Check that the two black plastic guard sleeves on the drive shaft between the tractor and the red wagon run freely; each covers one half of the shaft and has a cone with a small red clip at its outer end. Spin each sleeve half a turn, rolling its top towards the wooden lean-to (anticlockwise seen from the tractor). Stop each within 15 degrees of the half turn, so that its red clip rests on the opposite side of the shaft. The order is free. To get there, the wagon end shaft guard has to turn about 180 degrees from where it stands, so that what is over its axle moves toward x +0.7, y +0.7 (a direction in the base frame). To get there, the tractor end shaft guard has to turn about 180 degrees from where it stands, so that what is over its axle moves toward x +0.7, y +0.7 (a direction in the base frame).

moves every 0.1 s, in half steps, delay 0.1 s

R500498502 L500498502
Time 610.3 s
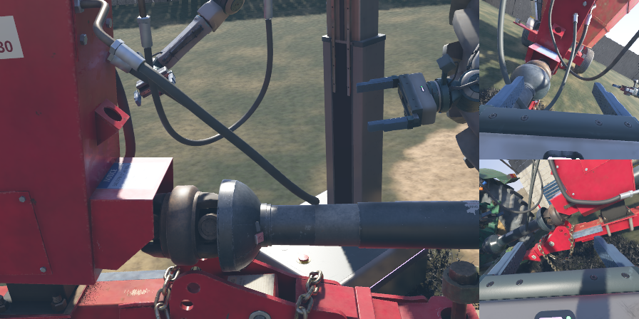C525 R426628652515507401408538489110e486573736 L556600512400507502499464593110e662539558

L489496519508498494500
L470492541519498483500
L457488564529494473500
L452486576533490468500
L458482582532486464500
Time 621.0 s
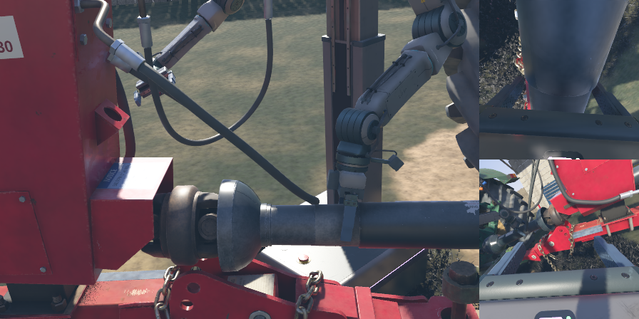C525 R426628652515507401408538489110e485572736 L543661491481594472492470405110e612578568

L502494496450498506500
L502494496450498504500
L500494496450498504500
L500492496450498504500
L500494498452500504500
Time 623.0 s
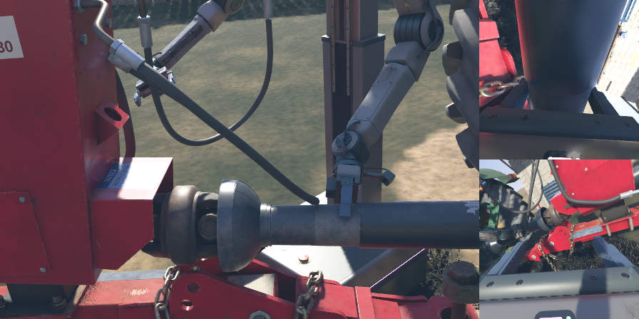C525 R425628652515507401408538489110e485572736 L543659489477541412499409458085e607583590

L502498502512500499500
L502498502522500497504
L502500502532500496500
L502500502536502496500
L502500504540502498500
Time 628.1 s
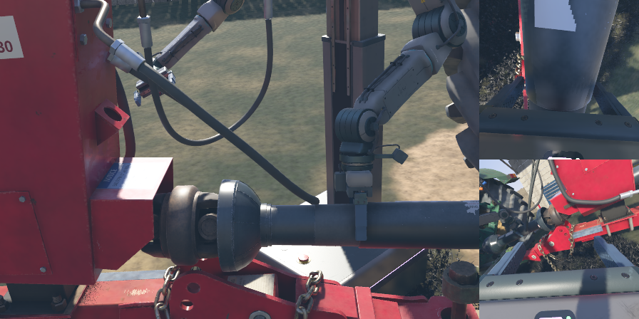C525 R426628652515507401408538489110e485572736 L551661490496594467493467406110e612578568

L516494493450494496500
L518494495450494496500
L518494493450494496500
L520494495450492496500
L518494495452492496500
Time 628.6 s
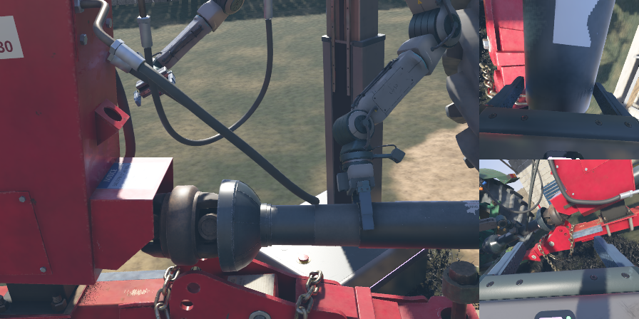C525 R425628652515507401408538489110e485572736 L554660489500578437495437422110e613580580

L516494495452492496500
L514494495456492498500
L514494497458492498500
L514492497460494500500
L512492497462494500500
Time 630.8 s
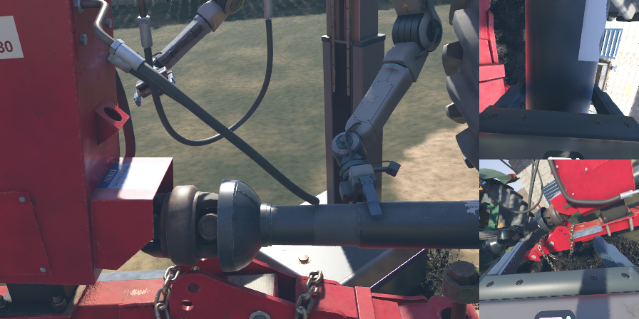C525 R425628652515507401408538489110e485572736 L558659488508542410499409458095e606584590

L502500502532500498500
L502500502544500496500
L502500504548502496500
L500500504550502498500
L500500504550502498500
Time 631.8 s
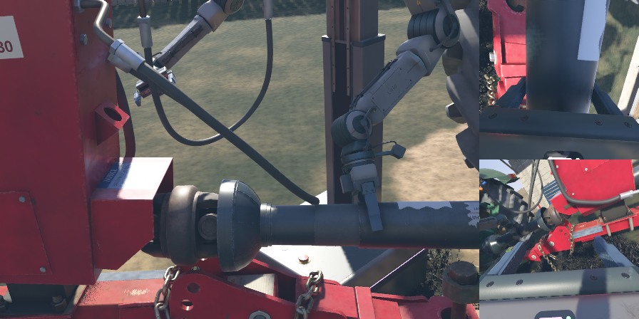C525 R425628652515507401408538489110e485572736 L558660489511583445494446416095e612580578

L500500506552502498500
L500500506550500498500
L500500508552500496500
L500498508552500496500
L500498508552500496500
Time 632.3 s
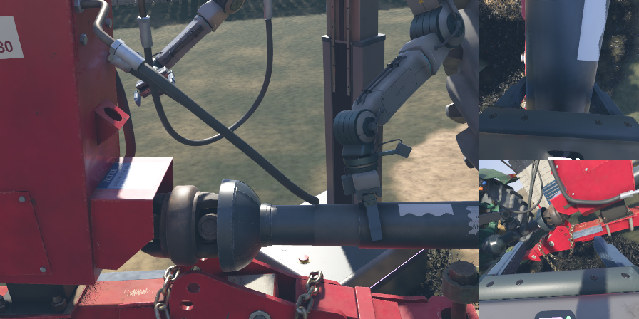C525 R426628652515507401408538489110e485572736 L559661490513597477491478403095e610578565

L500498508552500496500
L500498508552500496500
L500498508552500496500
L500496508552500496500
L500496508552500496500
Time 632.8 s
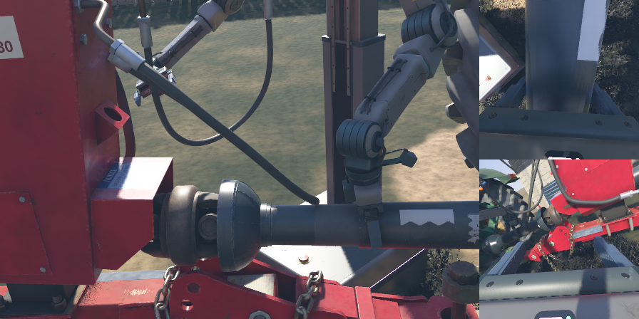C525 R425628652515507401408538489110e485572736 L559661491516598512490513401095e600575553

L500496508550500496515
L500496508538500496500
hold
hold
hold
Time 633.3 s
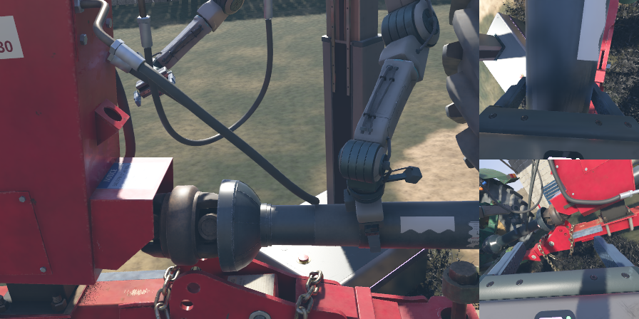C525 R425628651515507401408538489110e485572736 L559661492518590539490542410098e587570542

hold
L502498502498500500500
L502500498484500501500
L502502496468500504500
L502500496456498504500
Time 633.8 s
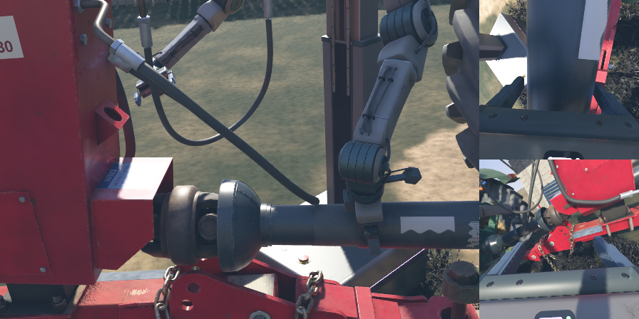C525 R425628652515507401408538489110e486572736 L559661492519590539491541409110e588570542

L502498498452498506500
L502496496450498506500
L500498496448498506500
L498498494448498504500
L498498496448498504500
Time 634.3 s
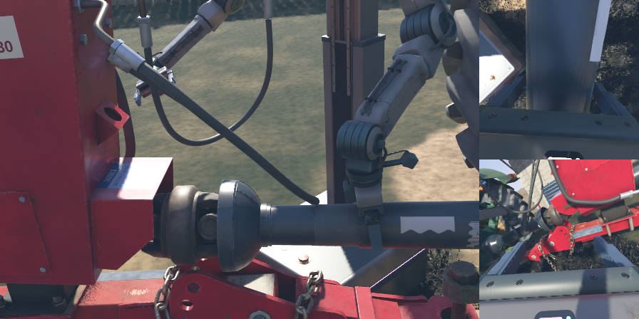C525 R426628652515507401408538489110e486572736 L559661491515598508491510401110e602575554

L500496496448498504500
L502496496448500506500
L502496494448500506500
L500496494450500504500
L500496494450498504500
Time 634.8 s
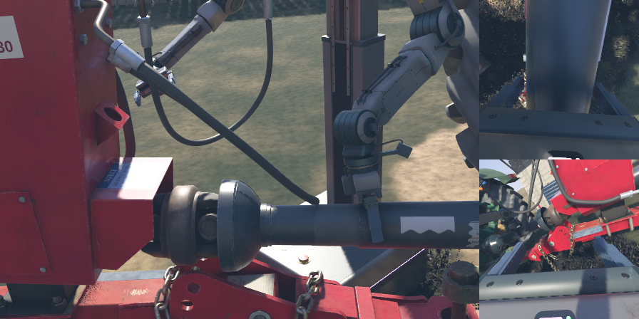C525 R425628652515507401408538489110e485572736 L559661490512596473492474404110e611578567

L500496496448498504500
L500494496448498504500
L502494496448498504500
L502492496448498504500
L502494496448498504500
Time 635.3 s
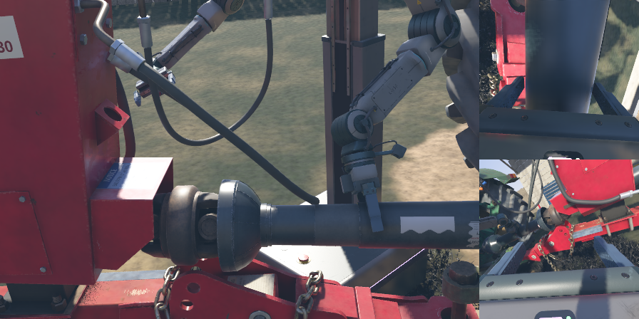C525 R425628652515507401408538489110e485572736 L558660489510581442495442419110e612581579

L500492496448500504500
L500494498448500504500
L500492498448500504500
L500492498450500504500
L498492498464500504500
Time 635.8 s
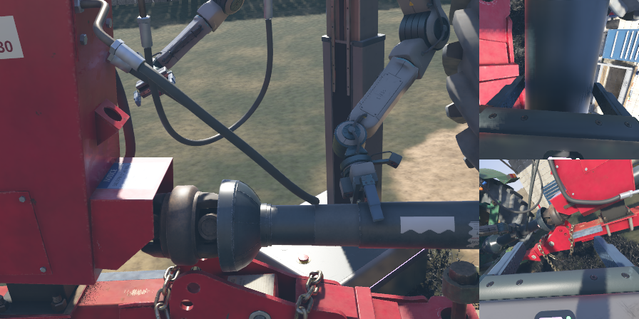C525 R425628652515507401408538489110e485572735 L559659488509556417497417444110e609583588

hold
L500496500
L500498502496500500478
hold
hold
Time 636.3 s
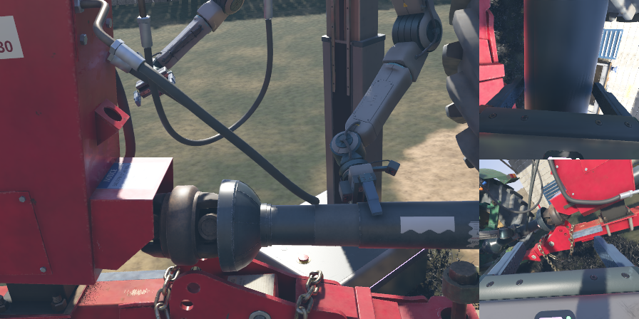C525 R425628652515507401408538489110e485572735 L558659488508542410499409457110e606584590

L502498500
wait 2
L502496498502500500500
L502498500516500499500
L502500500532502498500
L502500502544502496500
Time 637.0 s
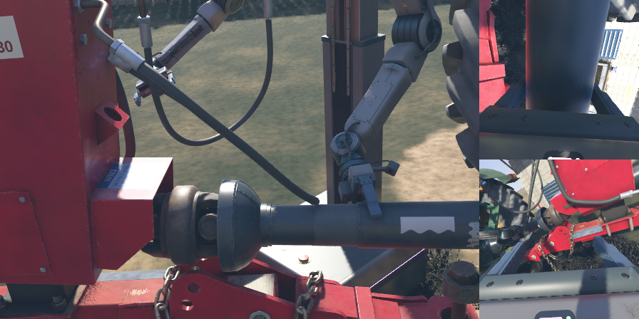C525 R425628652515507401408538489110e485572736 L558659488508544410499410456095e606584590

L502502502548502496500
L502502502550502498500
L502502502550502498500
L502502504552502498500
L502502504552502498500
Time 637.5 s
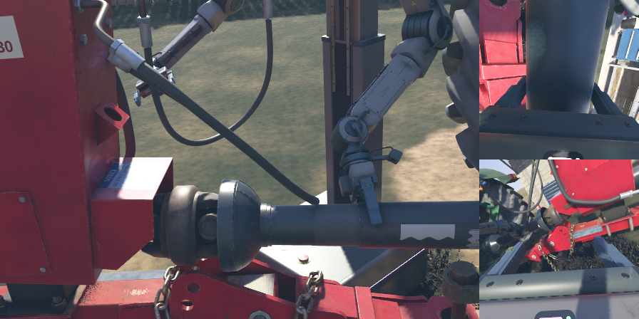C525 R425628652515507401408538489110e485572736 L558660489510570429496429430095e611582584

L502502504552502498500
L502502506552502498500
L502500506552502498500
L502500506552502498500
L502500506552502498500
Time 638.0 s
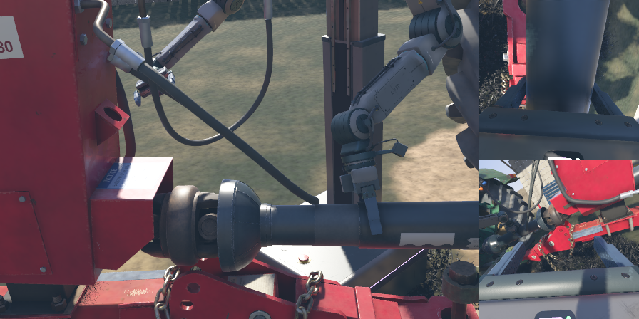C525 R425628652515507401408538489110e485572736 L558661490511590458493458409095e612579573

L502500506552502498500
L502500508552500496500
L502500508552500496500
L502498508552500496500
L502498508552500496500
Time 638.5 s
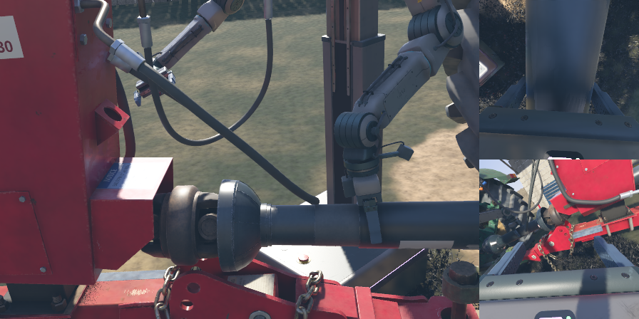C525 R425628652515507401408538489110e485572736 L558661491514599491491492401095e607577560

L502498508552500496500
L502498508552502496500
L502498508552502496500
L502498508550502496500
L502498508538500496504
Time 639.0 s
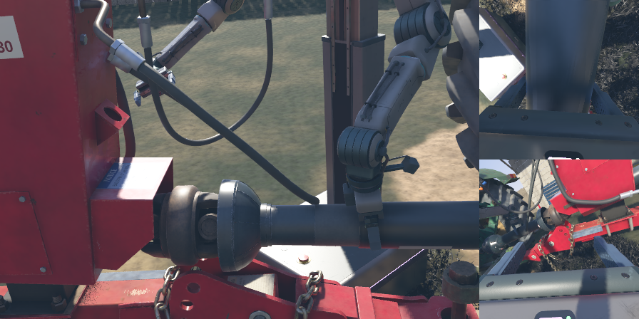C525 R425628652515507401408538489110e485572736 L558661492517595526490527404095e595573547

L502498506
hold
hold
hold
hold
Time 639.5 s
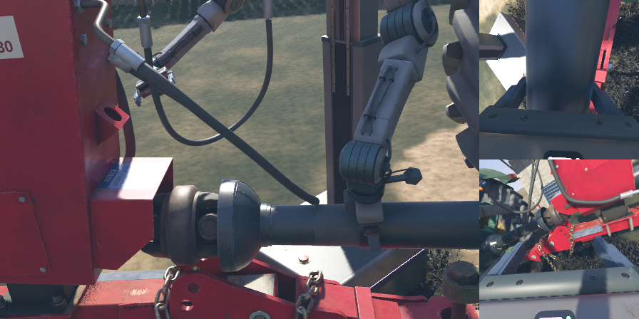C525 R426628652515507401408538489110e486572736 L559660492518590540490542410095e587570541

hold
hold
L502498504502500498515
hold
L500496500500500500500
hold
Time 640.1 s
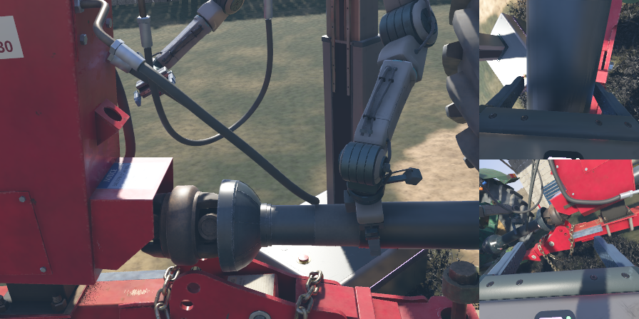C525 R426628652515507401408538489110e486572736 L559661493519589541491543410110e586570541

L498484494494500500500
L495458484482500501500
L489426479470500503500
L485398479460498504500
L483380489454498504500
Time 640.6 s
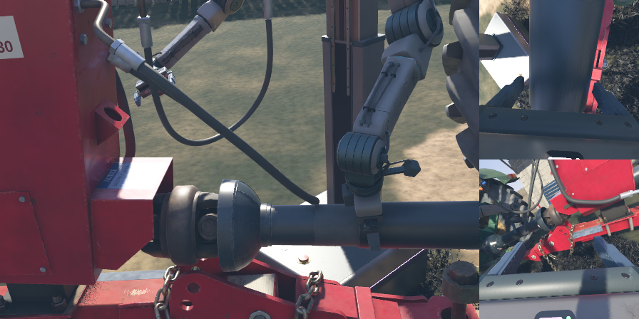C525 R425628651515507401408538489110e486572736 L558656490518592534490536407110e592571543

L482370503450498504500
L483368519450498504500
L484370537450498506500
L488392539460500506500
L493428530474500503500
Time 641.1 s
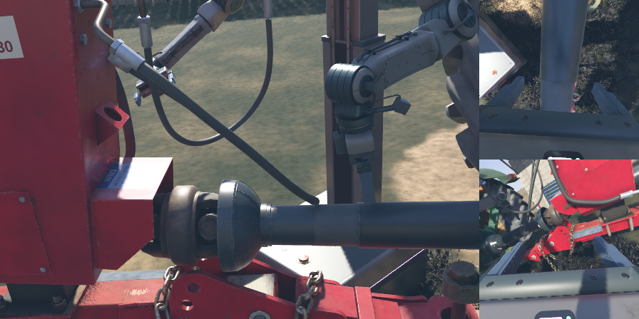C525 R426628652515507401408538489110e485572736 L554631491515599502491503400110e612571551

hold
hold
hold
hold
hold
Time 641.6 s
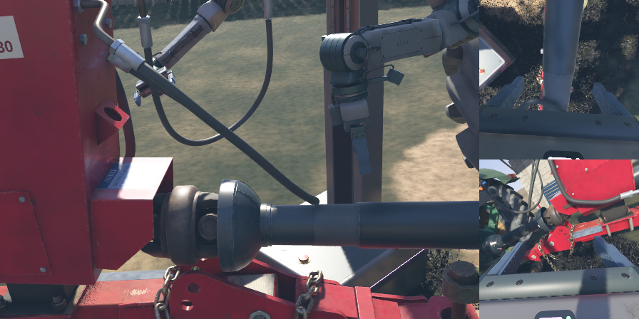C525 R425628652515507401408538489110e485572736 L553623494514599491491492401110e618571554

hold
hold
hold
hold
hold
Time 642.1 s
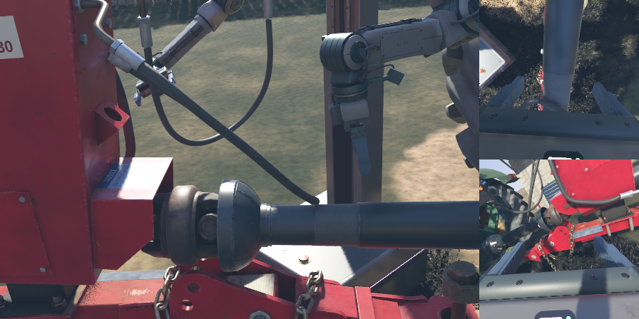C525 R426628652515507401408538489110e485572736 L553623494514599491491492401110e618571554

hold
hold
hold
hold
hold
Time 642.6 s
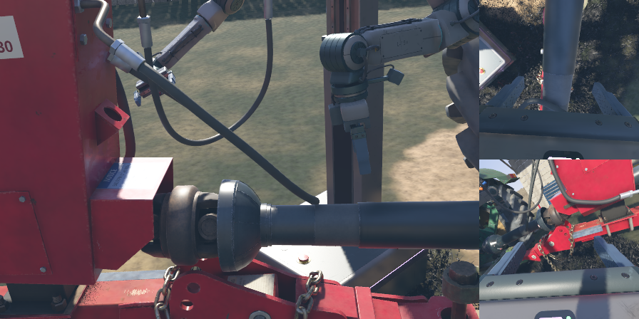C525 R425628652515507401408538489110e485572736 L553623494514599491491492401110e618571554

done
